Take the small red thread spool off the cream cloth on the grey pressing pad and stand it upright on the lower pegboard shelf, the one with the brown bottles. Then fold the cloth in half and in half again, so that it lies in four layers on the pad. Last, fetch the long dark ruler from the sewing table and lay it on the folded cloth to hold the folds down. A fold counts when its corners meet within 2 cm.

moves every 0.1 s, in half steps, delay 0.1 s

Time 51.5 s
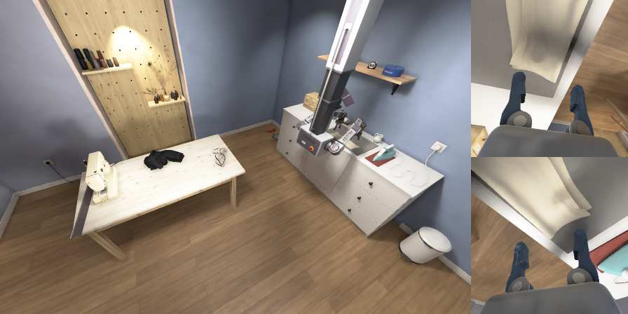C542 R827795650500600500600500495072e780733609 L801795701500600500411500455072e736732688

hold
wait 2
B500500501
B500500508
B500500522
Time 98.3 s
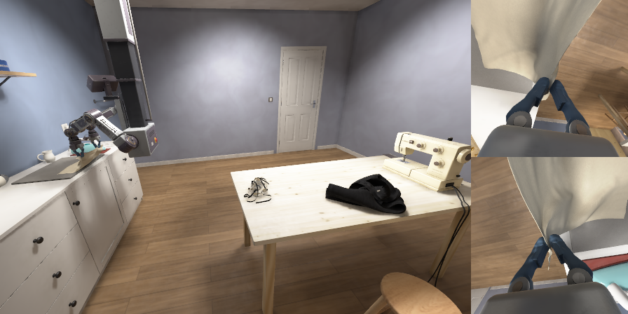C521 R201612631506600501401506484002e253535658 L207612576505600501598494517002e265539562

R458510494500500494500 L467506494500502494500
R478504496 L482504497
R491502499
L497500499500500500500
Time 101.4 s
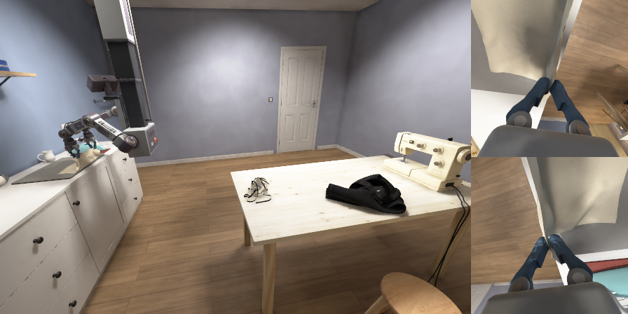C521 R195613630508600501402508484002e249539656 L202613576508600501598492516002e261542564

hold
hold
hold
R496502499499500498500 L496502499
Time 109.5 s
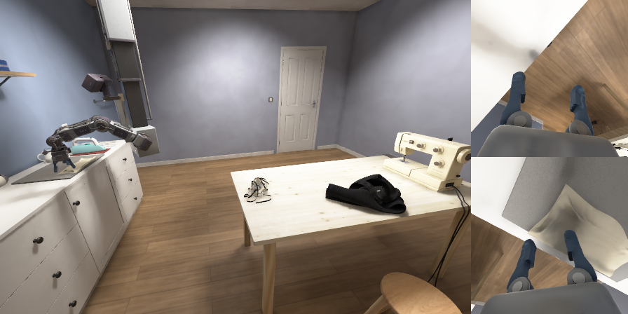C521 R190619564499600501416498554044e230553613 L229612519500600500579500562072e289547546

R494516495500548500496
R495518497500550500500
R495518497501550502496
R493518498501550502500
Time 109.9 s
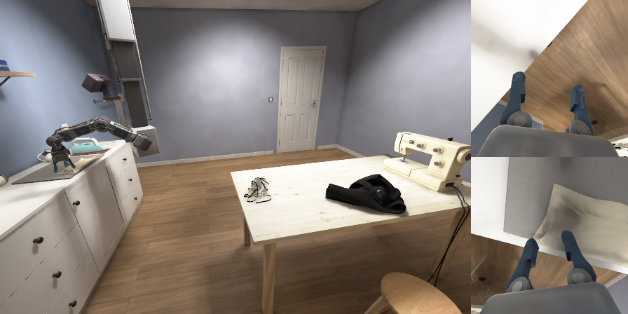C521 R189622563499600502434498575037e229557612 L229612519500600500579500562072e289547546

R493518498501548502496
R493516498501548502500
R493518498501548502500
R493520498500548500500
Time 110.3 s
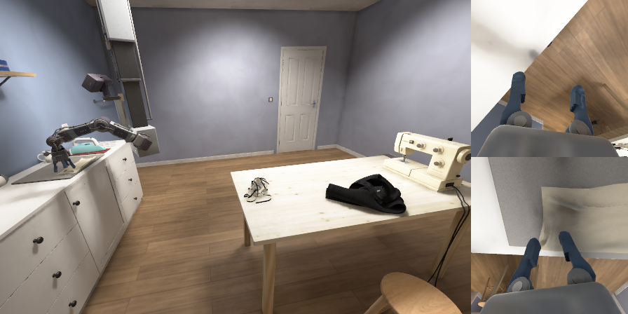C521 R188625563499600503456497590030e228560610 L229612519500600500579500562072e289547546

R495526497500544500500
R496536499500534500500
R497546499501522502500
R497546499
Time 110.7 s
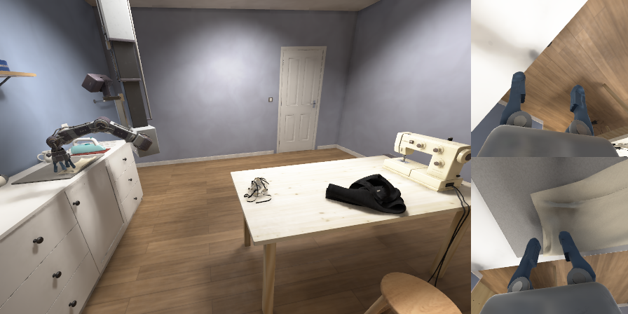C521 R187629563500600503478497598030e227564609 L229612519500600500579500562072e289547546

R500540500500504500500
R500528500
R500516500
R500508500
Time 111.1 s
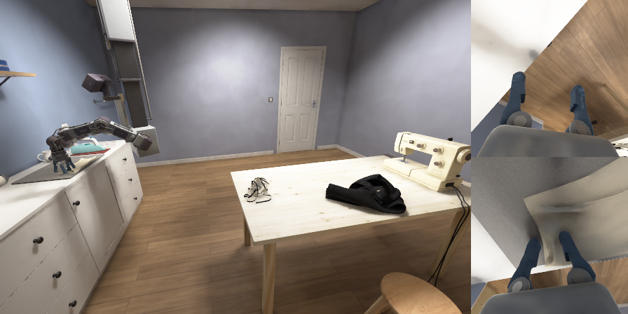C521 R187635563499600503481497598030e226567608 L229612519500600500579500562072e289547546

hold
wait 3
R499504504500500500492
R498504507500500500485
R497504511
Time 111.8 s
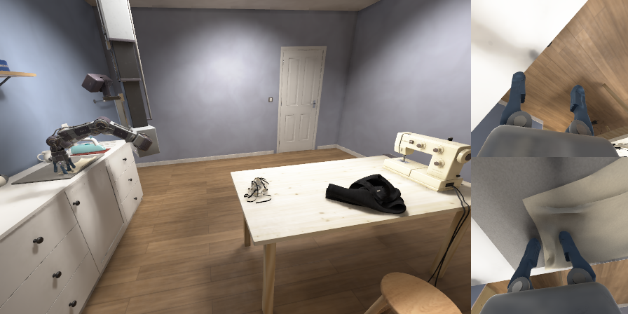C521 R187636563499600503481497598030e226567609 L229612519500600500579500562072e289547546

R497504511502500499481
R499506511
R499504509503500501493
R499504511
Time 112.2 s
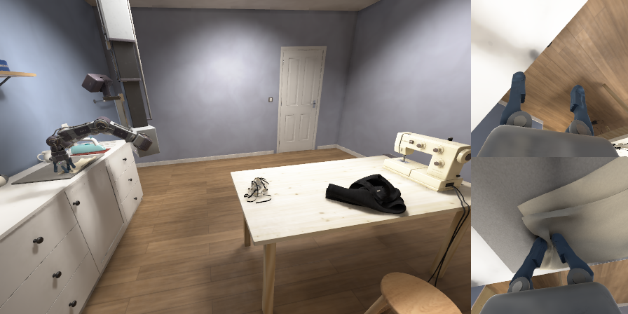C521 R187636565499600504481496598006e225566610 L229612519500600500579500562072e289547546

R499504511
R499504509500500500495
hold
hold
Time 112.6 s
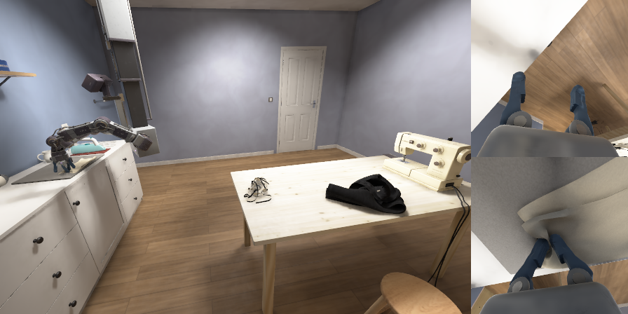C521 R186636566499600504481496598003e225565611 L229612518500600500579500562072e289547546

R501504504
hold
hold
hold
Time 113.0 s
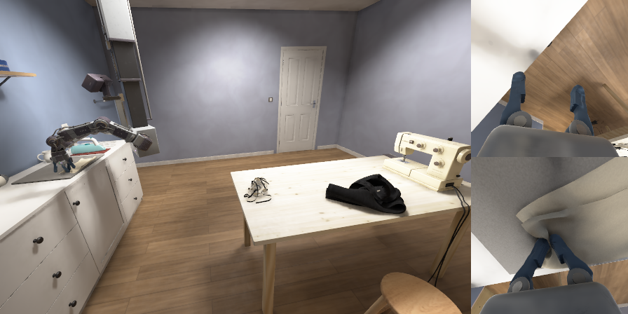C521 R186636566499600504481496598002e225565611 L229612519500600500579500562072e289547546

hold
R499496504
R500486506499500498500
R498464513496500499500
R498446515493500498500
R496444514493500498500
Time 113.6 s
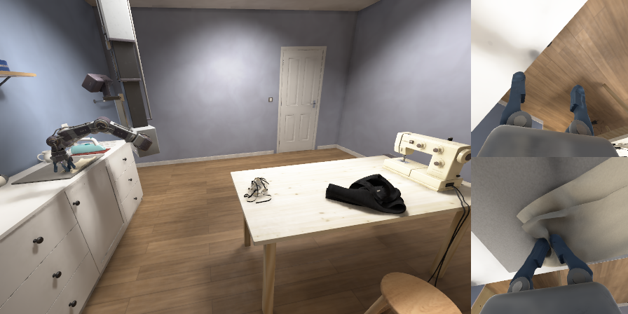C521 R186633567499600503481497598002e224561613 L229612519500600500579500562072e289547546

R499456511495500497500
R500474506
hold
hold
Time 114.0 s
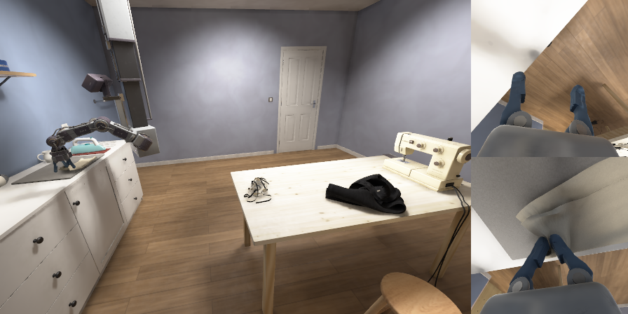C521 R186626569500600500481500598002e224557616 L229612519500600500579500562072e289547546

hold
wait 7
R499496504498500501500
R499488509496500499500
R496472522491500499500
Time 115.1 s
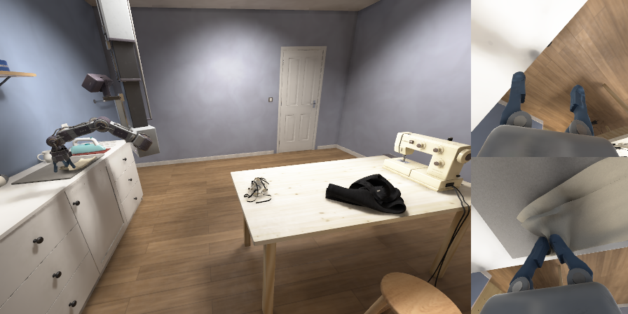C521 R186626570500600499482501598002e224557617 L229612519500600500579500562072e289547546

R492456534487500498500
R490440547482500497500
R488432556480500496500e476456598
R489434564477500495500
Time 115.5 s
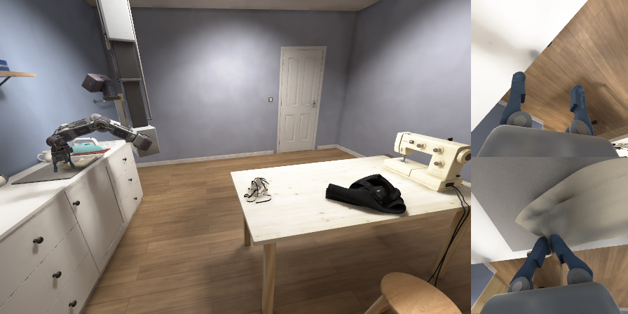C521 R184616577501599489482511598002e221549629 L229612519500600500579500562072e289547546

R489442573475498493500
R485454580473498494500
R485464586471500494500
R485474585471500494500
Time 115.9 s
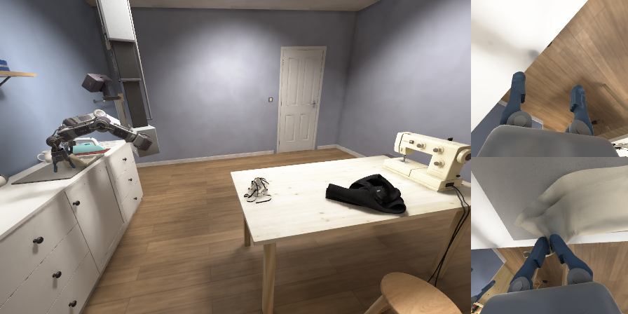C521 R182609588504597476482524595002e217545648 L229612519500600500579500562072e289547546

R487478578473500494500
R491486557480500496500
R495490537488500495500
R497496518495500497500
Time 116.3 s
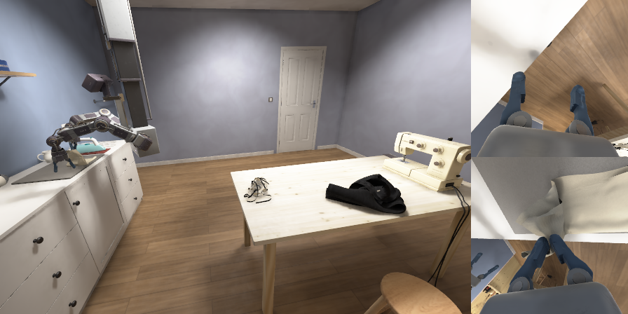C521 R180606599506593464483537591002e216547664 L229612519500600500579500562072e289547546

hold
hold
hold
hold
R500500500
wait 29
R499502504498500501500 L500500500500498500500
R498506513494500500500 L503500501502496499500
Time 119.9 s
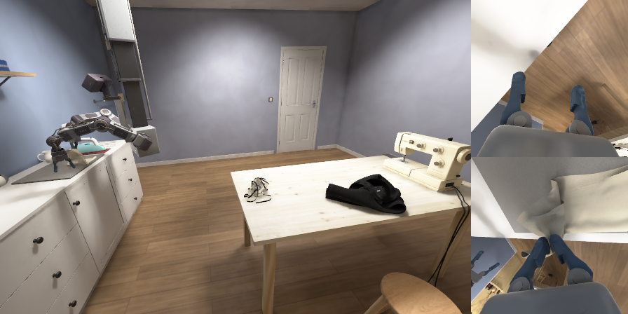C521 R180606600507593464483537591002e216547665 L229612519500600500579500562072e289547546

R493516532487500498500 L509500503504488501500
R490528549480500496500 L514500506508480499500
R488538567475500495500 L521498506511472501500
R484544576471500494500 L524498509513466500500
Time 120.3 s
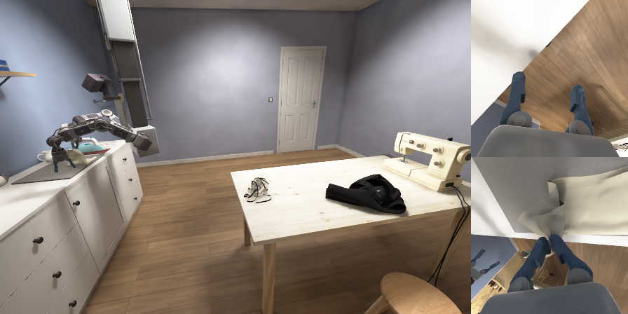C521 R179608605508590457483544588002e215552675 L231612519500600502574499567072e291546544

R485548580469500495500 L526498509515464502500
R485552578471500494500 L528498510515462502500
R489556571475500495500 L528498510517460501500
R490558562480500496500 L528498508516460499500
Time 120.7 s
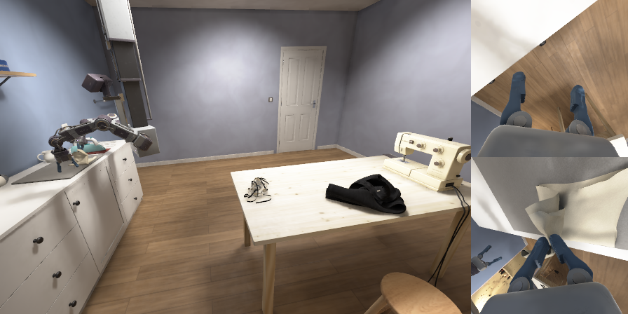C521 R176616617511581442485559580002e216564690 L235612521497599510559494580072e296543540

R492560553484500497500 L528498508516460499500
R492558547487500498500 L528498508515460500500
R494550540 L528498508515460502500
R495540531496500499500 L528498510517460501500
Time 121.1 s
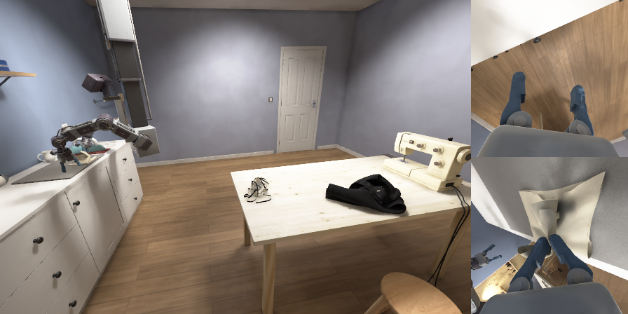C521 R175625626512575435486566574002e217572696 L239611522494598517540486591072e302542535

R496526520 L528498508517460501500
R495516512502500499510 L528498508516462499500
R497510511509500501508 L526498509515462502500
R498508513518500505518 L528498508515460502500
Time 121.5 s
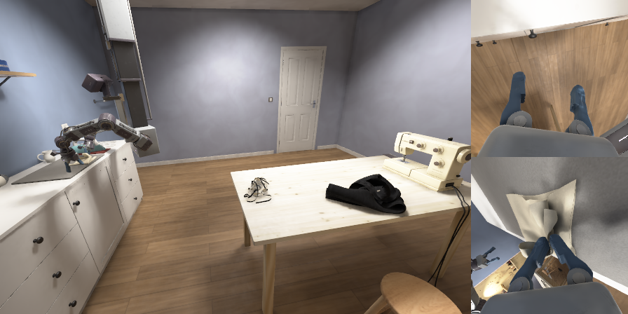C521 R174630630513575435486567573003e217574696 L244611523489596524519478596072e310541530

R497508516527500506500 L528498508515460502500
R497506518531500505519 L528496508516460499500
R495506518531500505500 L526496509516460499500
R497506518531500505507 L526498509517462501500
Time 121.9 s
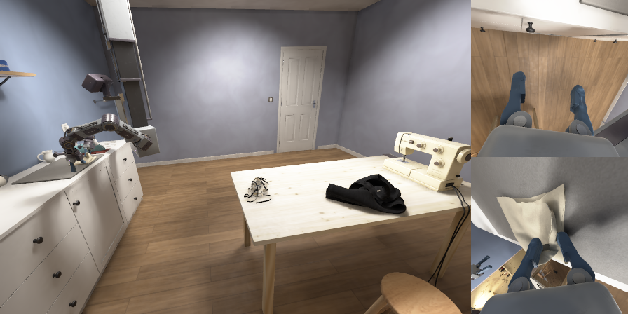C521 R174631632510583445484556582030e216568693 L248611525482594529497470595072e318542524

L528498508517460501500
R500502506514500504500 L528498508517460501500
R499502504509500501500 L528496508515460502500e555522470
R499500509511500503500 L525498507515462502500
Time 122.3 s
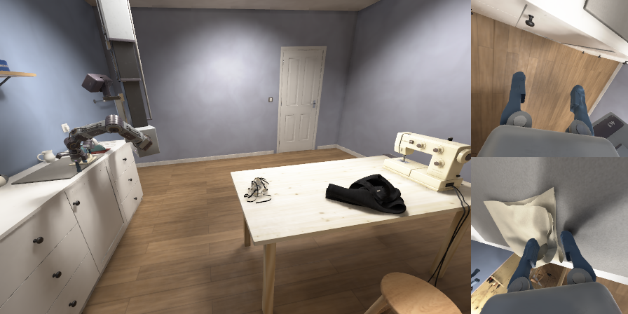C521 R173632634509589455483546587035e216565691 L252610526475591533477462589072e327544520

R497500516520500504500 L527498506515462502500
R495498523529500506500 L527498506516460499500
R495494525538500507500 L528498508516460499500
R495484525540500508519 L527498506516460499500
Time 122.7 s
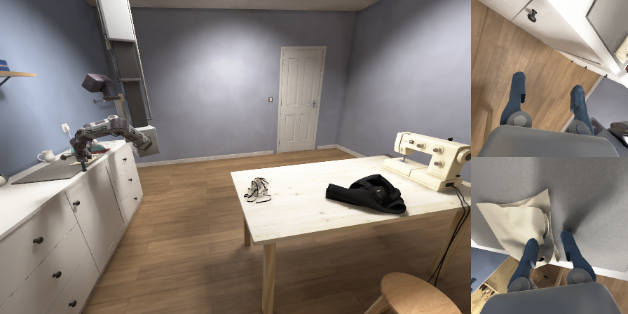C521 R173632637506594466482535592035e215561687 L257610527467588534458454579072e336548516

R498462513542500508500 L527498506515460502500
R499440503540500506537 L525498507515460502500
R501418489535500506500e511436427 L525496507515462502500
R504410480529500506500 L525498507517462501500
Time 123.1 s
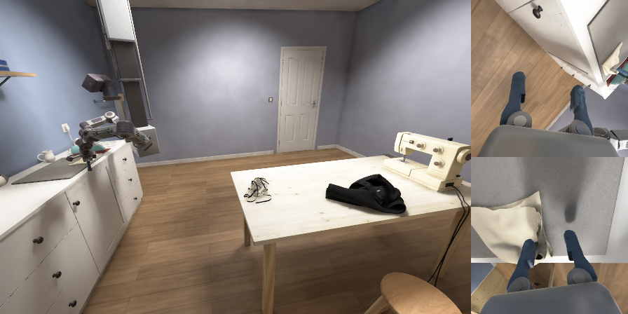C521 R172625639502599487481513597054e216551677 L261610528459585533442448563072e345552514

R504420480522500504500 L525498505515466502500
R505440484 L521500506513470500500
R503466491508500499500 L516498503508478499500
L509498503506486500500
